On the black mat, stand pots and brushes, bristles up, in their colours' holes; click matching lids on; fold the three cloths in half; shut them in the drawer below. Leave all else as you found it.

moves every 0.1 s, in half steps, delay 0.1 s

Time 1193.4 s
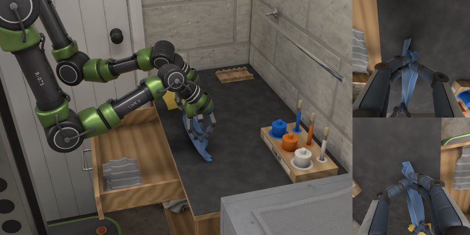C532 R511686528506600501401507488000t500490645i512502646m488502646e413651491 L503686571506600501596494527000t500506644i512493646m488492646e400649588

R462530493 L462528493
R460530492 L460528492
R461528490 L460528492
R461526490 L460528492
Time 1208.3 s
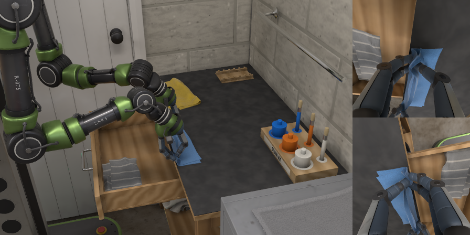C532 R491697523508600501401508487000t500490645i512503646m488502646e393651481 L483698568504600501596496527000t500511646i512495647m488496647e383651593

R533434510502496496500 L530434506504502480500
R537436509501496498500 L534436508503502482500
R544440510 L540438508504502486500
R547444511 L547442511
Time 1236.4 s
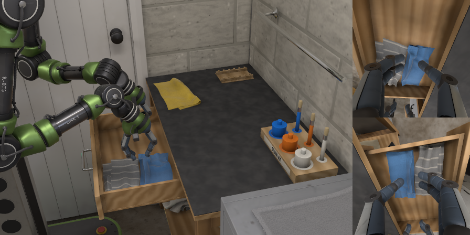C532 R462697524501600500401501485029t500476646i512522646m488522646e379646466 L456697567503600500597497525028t500523646i512478647m488478647e362649604

hold
hold
L492512499498500506500t500494500i500505500m500505500
L481524499496498516500
L470542498494498526500t500494500i500505500m500505500
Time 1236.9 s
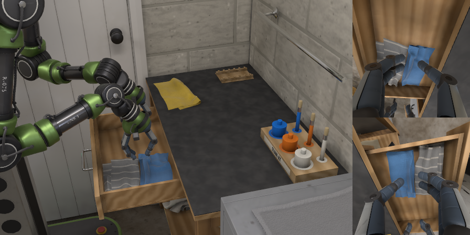C532 R462697524501600500401501485029t500476646i512522646m488522646e379646466 L455699567500600499597500526021t500519646i512481647m488481647e362650603

L463552495492500534500t500494500i500505500m500505500
L458560496493500538500t500494500i500505500m500505500
L457562495492500540500t500494500i500505500m500505500
L455564494492500540500i500505500m500506500
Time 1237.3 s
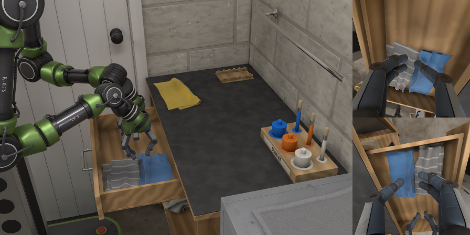C532 R463697524501600500401501485029t500476646i512522646m488522646e379646466 L447708566479598495594522526009t500513646i512486647m488486647e364650601

L457564495491500537500t500497499i500502499m500503499
L461566494492500529500t500493497i500506498m500506498
L467568497496500520500t500500499i500502500m500501500
L474566495498500510500t500501501
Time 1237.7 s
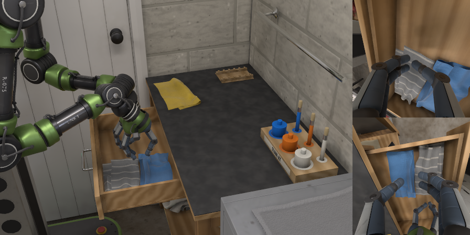C532 R463697524501600500401501485029t500476646i512522646m488522646e379646466 L440720565461592491588540524000t500507644i512491646m488491646e368651599

L478560495
L484546497t500502501
L489532500
L494520500
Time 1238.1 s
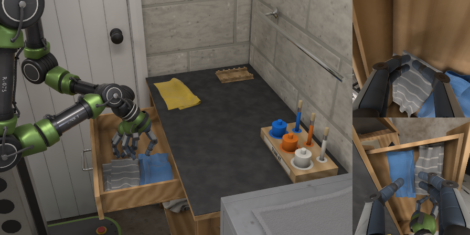C532 R463697524501600500401501485029t500476646i512522646m488522646e379646466 L438728565459591491588542524003t500510646i512490647m488490647e368651599

L496512498
L496506498
hold
hold
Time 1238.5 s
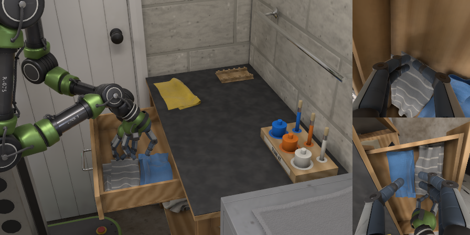C532 R463697524501600500401501485029t500476646i512522646m488522646e379646466 L437730565459591491588542524003t500511646i512490647m488490647e368651599

hold
L500500500
L498504499
L496506498
L496508500
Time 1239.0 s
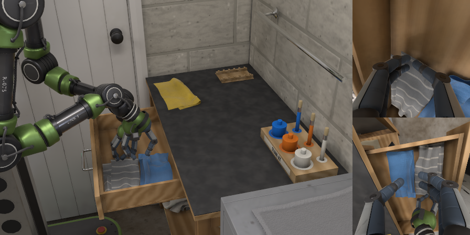C532 R463697524501600500401501485029t500476646i512522646m488522646e379646466 L437731565459591491588542524003t500511646i512490647m488490647e368651599

hold
L497504501
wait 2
L497500501t500502501
L496500500t500503501
L492500499
L490502498
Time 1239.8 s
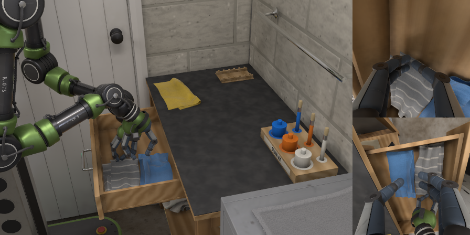C532 R463697524501600500401501485029t500476646i512522646m488522646e379646466 L437731565460591491588542524002t500509645i512490647m488490647e368651599

L488502497t500503501
L488502497
L486502498t500503502
L486502498
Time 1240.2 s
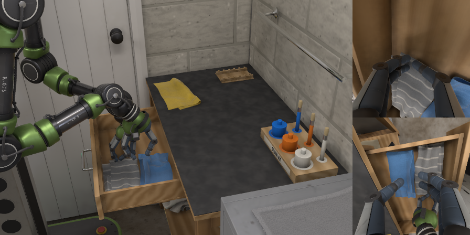C532 R463697524501600500401501485029t500476646i512522646m488522646e379646466 L435731564460591491588541524003t500510645i512490647m488490647e367651600

L484502497
L484502497
L484502497
L484502497
